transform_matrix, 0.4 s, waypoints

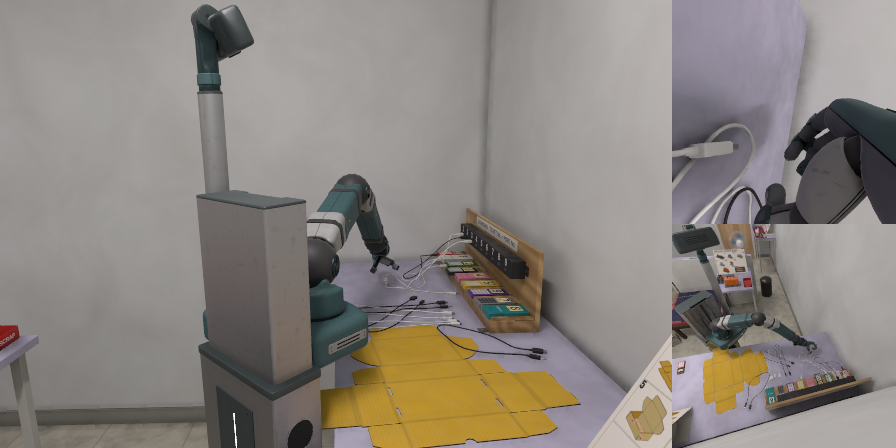R 770 351 51, 73 -22 -64, 29 96 0, 17, tips 17 24 106, 17 70 108, 6 43 74. Base. Camera -574 -739 580, 68 71 -20, 72 -70 -3
matrix: -0.616 0.286 0.734 0.770 0.185 0.958 -0.218 0.351 -0.766 0.001 -0.643 0.051; gripper: 0.017; thumb: 0.017 0.024 0.106; index: 0.017 0.070 0.108; middle: 0.006 0.043 0.074
base: 0.000 0.000 0.000

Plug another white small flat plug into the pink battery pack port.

matrix: -0.630 0.332 0.702 0.769 0.259 0.942 -0.214 0.347 -0.732 0.047 -0.680 0.054; thumb: 0.017 0.024 0.107; middle: 0.006 0.044 0.073
